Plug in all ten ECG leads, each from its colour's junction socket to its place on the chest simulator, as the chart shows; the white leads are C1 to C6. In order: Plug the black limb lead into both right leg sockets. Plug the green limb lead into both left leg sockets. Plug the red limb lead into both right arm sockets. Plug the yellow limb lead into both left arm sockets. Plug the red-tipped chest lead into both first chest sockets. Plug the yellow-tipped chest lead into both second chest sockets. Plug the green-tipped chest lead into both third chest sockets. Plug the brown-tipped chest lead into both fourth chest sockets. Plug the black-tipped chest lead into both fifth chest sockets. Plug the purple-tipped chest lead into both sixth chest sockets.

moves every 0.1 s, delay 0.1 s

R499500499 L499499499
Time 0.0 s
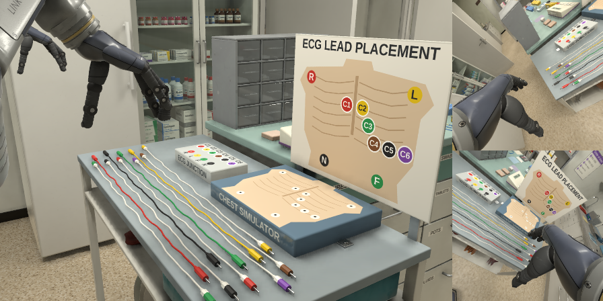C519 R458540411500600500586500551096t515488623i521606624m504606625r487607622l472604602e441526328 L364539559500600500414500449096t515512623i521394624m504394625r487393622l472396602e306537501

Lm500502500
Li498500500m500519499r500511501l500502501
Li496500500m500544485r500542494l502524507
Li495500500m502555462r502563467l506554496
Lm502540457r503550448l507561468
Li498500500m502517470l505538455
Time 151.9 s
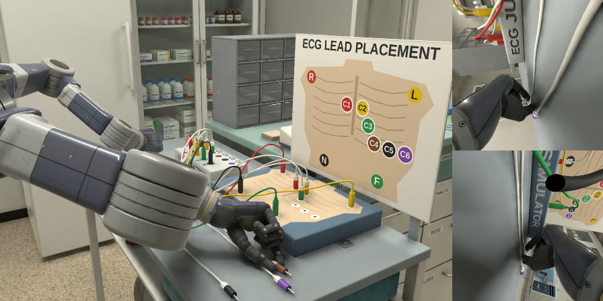C519 R519605405552557436579495560000t513536624i516558626m507544571r491541563l479539557e480549349 L436605551461557572414506449000t514463624i516442626m506456572r490460564l479461558e377544544

Rm500500497 Li502511496m500500497r500500497l501499497
Rm500500497r499500497l500500498 Lm500500497
Rm500500497r499500497l500500498 Lm500500497r500500497l500500498
Lm500500497r500499497l500500498
Rm500500497r500501497l500501498
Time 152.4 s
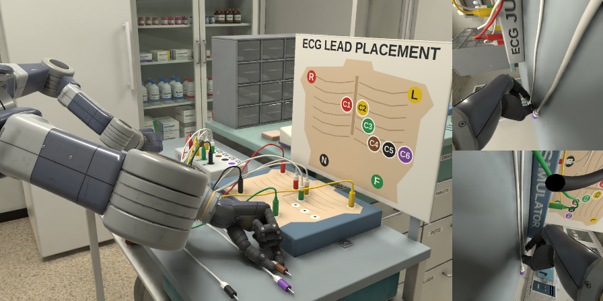C519 R519605405552557436579495560000t513536624i516558626m507544566r490540559l479540553e480549349 L436605551461557572414506449000t514463624i516442626m506456568r490460560l479460554e377544545

Lm500500497r500499498l500499498
hold
R499499499m500501498r500501499l500501499 L499500500m500500497r500499498l500499499
R498493500 L499492498499500500500
R496485501501500501500t502510497i502488496r500502499 L497483495497501499500
R486479497505500505500t502507498i501491497m500500501r500501500 L487478488493502497500t502494498i501507498m500499499r500498499l500499500e480487505
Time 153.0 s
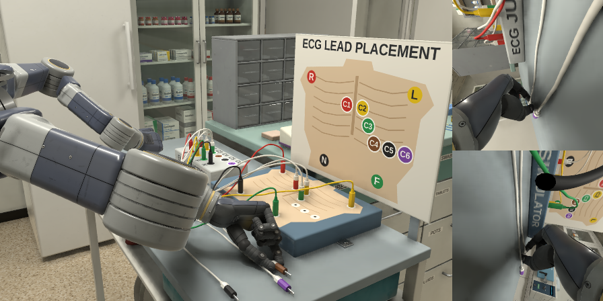C519 R519604405552557436579495561000t513536625i516558626m507545563r490542556l478541551e480548348 L436604550461558572414505449000t514464624i516442625m506456564r490458556l478459551e376543545

R475478490509499508500t502506498i501492498m500499502r500500502l501500502e487488474 L474479480488502495500t501496499i500504499m500499501r500499501l500500501e467487506
R467482484512499510500m500499503r500499503l501499502e480489466 L464483475485502494500i500505499m500500503r500500502e454491503
R462488481512499511500t501508498m500499503l500499502 L460487473484502494500t501494498i501506498l501501502e447494502
R461491480512499511500t501509498i501491497 L459490473483502494500t501493498i501508498m500500501l501500501e441495497
R462491480512499511500t501508498i501492497l500500501 L459490473483502494500t501492497i501509497l501500500e436497490
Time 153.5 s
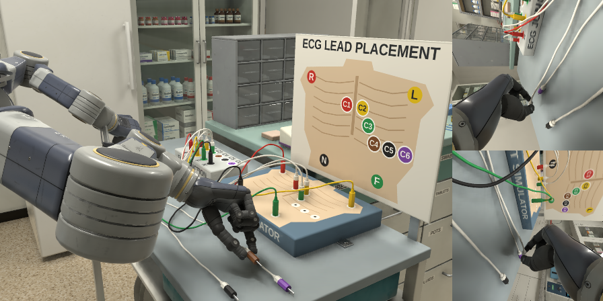C519 R505595400543574448579497561001t514535625i516557626m507544566r490542559l479541553e471543333 L422595539470576558412502452000t514464624i516442626m507456565r490458558l478459553e356538547

R462488481512499511500t501509498i501491497 L463483474484503494500t501491497m500500498r499499499l500499499e435495483
R464483484512499511500t502510497i502490497m500500499l501500500 L470474475484502494500t501490497i502510496m500500498r499499498l500499498
R472472490512500510500t502511497i502489497m500500498r500501499l500500499 L484464481485502494500
R482462499512500510500t502512496i502488496r500501498l500501498e478490488 L500456488486502495500e476485487
R495459509511499510500t501513496i502487496m500501498e488486495 L518458490487502495500i501509497e504484501
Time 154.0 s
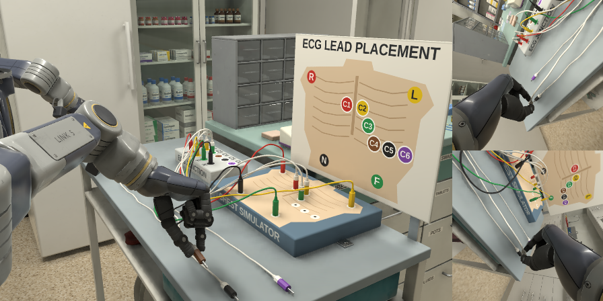C519 R485586392527591468579498562000t514536625i516557626m507544566r490542559l479541553e445537313 L406583525483593534410499456000t514464624i516443625m507455564r490457556l478458551e323534537

R507460517511498510500m500501498r499501498e504484502 L532464490487502495500e525488512
R518467525511499510500l500500499e522489511 L542475490486502495500e538493517
R524477531511499510500e533496517 L547486490486503495500t501492498i501508498m500499499
R529486533511499510500t502511497i501489496e535503520 L549493492487503495500t501495499i501505499m500499500
R532492533511499509500t503508498i501492497e533508521 L549496495487502495500t501496499m500500502r500501502l500501501
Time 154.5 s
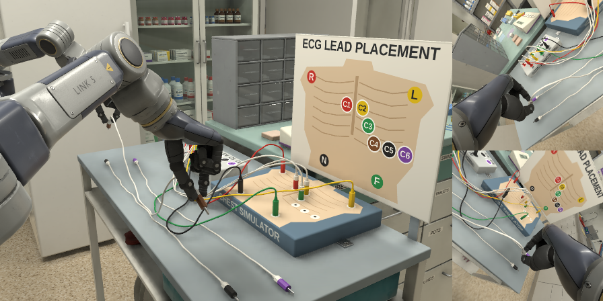C519 R489568404510599488577500563000t513536625i516557626m507545563r490543556l478541551e451531316 L424567518493599510408497461000t514464624i516442626m507455563r490457556l478458551e336529542

R533496531511499509500t503507498i501493497m500499502r500499501l501500501e530511523 L549497498488502495500t501494498i501506498l501501502
R535498530511499509500t502509497i501492497r500499502l501499502e528513523 L550498502488502494500t501493498i501508498
R536499530511499509500t502510497i501491497e526514524 L550499506487502494500t501492497i501509497
R536499529511499509500t502511497i502490497e524515525 L549499510487502494500t501491497m500500499r500499499l500499499
R537499528511499508500t502512496i502489496m500501499r500500499l500501499e523514528 L548499514488502494500t501490497i502510496m500500498r500499498
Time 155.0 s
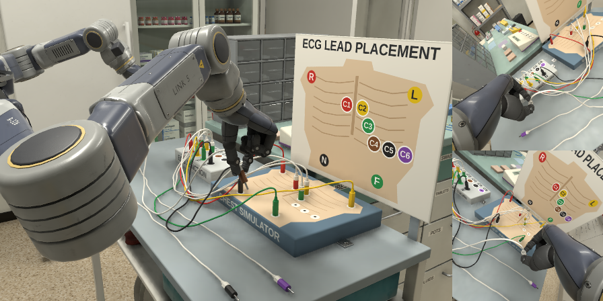C519 R508566422491599509576501565000t514536625i516557626m507544565r490542558l478541553e467537329 L453566517501599485406496466000t514464624i516442626m507455565r490458558l479459553e357535547

R537499527511500508500t502513496i502487496m500501498r500501498e522513530 L548500517488501494500l500499498
R537500527511500508500e520512531 L547501517487501494500
R537502527511499509500l500500499e519512534 L547501517487502494500i501509497r500500499
R535509526511499509500r500500499e516516535 L546505518488502494500
R531518522511500508500e512519532 L542514516488501494500
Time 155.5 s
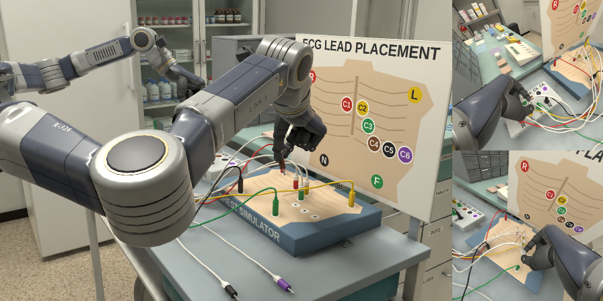C519 R528566439473592528574501567000t514536625i516557626m507545563r490543557l478541552e479544346 L480565525509592461405497470000t514464624i516443625m507455563r490457556l478458551e376543545

R518529513510500507500e504524520 L527528510489501494500
R505535503508500506500e497528508 L511538505491501495500
R498530498505500503500t502511497i502489496m500500499 L501535501495500497500
R497521498t502510497i502490496 L497525499
R498511499t502506499i501493498m500500501r500500501l501500501 L496513499500500499500t502492498i501508498
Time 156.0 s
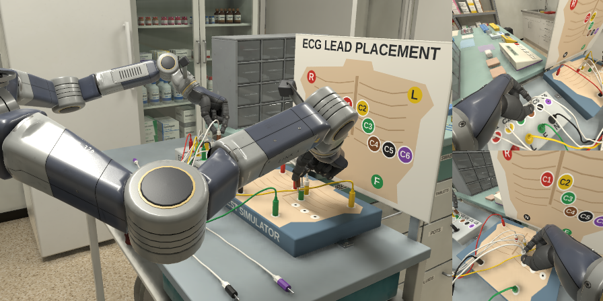C519 R536580446461582542573500568000t514536625i516557626m507545563r490543556l478541551e481556355 L494580529515582444404499473000t514464624i516443625m507455563r490457556l478458551e384556540

Rt502507498m500499503r500499502l501500502 L498504500t502496499i501506499
Rm500499504r500499503l501499502 Li501505498m500500502r500501502l501501502
Rl501499502 Li501506498m500501503r500501503
R498499499 Lm500501503l501501503
Lm500500502r500500502
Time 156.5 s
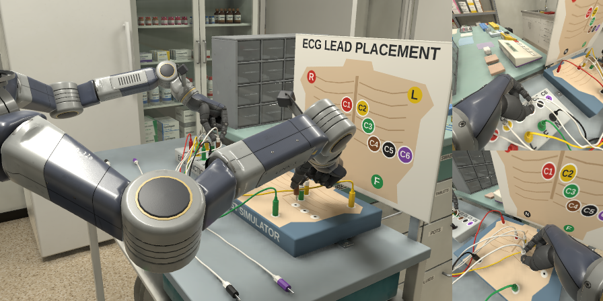C519 R536584446461582542574500568000t514536625i516557626m507544566r490542559l479540553e480558355 L493584529516582444404500473001t514465624i516443625m507456565r490458558l479459552e384559539

hold
hold
R500503499505500503500 L499501500498500500500
R501507498509500505500 L500502500496500500500
R500507498507500504500 L500503499
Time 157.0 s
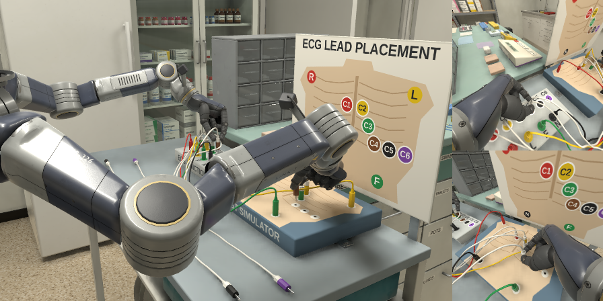C519 R536584445459579546574499568000t514536625i516557626m507544567r490542559l479540554e480560355 L493584529516580443404499473001t515465624i516443626m507456567r490458560l479459554e384559539

R499504499 L499503499
R499503500 L499503500
R499504500 L499503500
R499503500 L499503499
hold
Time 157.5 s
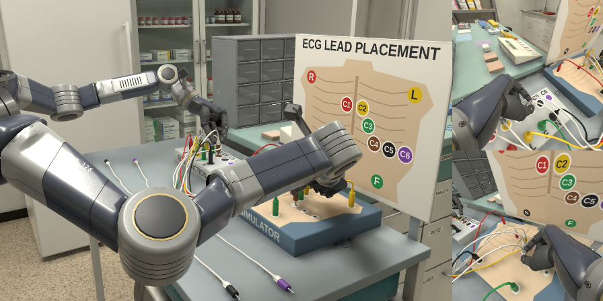C519 R536587445457576549574497568000t514536625i516557626m507544567r490542559l479540554e478564355 L493586529516580442404499473001t515465624i516443626m507456567r490458560l479459554e384561539

R499501499
hold
hold
Rt500508498i501492497r500500501
Rt501509498i502491497r500499500
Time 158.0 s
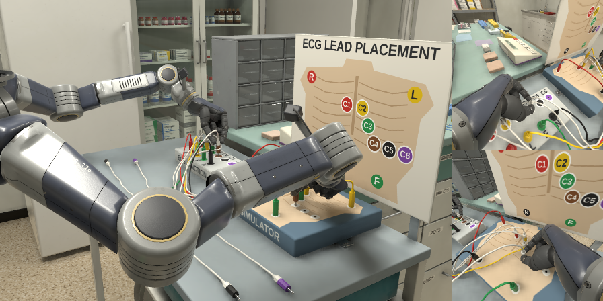C519 R537587445457576549574497568000t515536625i516557626m507544567r490542559l479540554e478564356 L493586529516580442404499473001t515465624i516443626m507456567r490458560l479459554e384561538

Rt501510497i502490496m500500499r500500499l500501499
Rt501512497i502489497m500500498r500501498
Rt501515495i502486495r500501498l500501498 Lt501492498i501508498
Rt501514495m500501498r500501498 L499501500t501491498m500500499r500500499l500500499
R499501500t502516495i503484494m500501498 Li501509497m500500498r500500498
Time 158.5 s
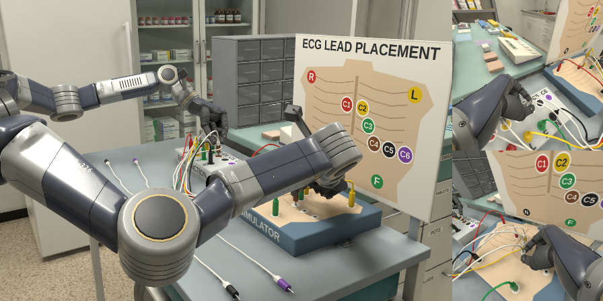C519 R537587445457576549574498568000t514536625i516557626m507544565r490542558l478541552e478564356 L493586529516580442404499473000t515465624i516443626m507456567r490458560l479459554e384561538

R499502500t502515495i502485494r500501498l500500499 L499502499t501489497i501510496r500499497l500499498
R499503500t502512496i501488495 L499504499t501487496i502512496m500500498
R499503500t502514496i501486495 L499504500t501485495i502514495m500499498l500499498
R499504501t502516494i503484494 L499505500t502484494i503515494r500500499
R499505501t502518494i503483494 L500505499t502482494i503517494
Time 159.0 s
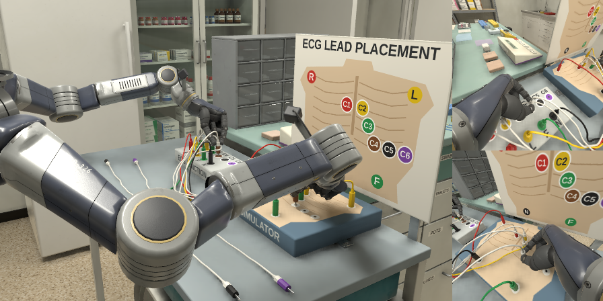C519 R536588445457576550574497568000t515536625i517556626m507545563r490543556l478541551e478564356 L493587529516580442404500473000t515464625i516444626m507455564r490457557l478458551e384561538

R499505500t502519493i503481492 L500505499i503518493
Lm500500499
L499503500t502481494
Ri495480491
hold
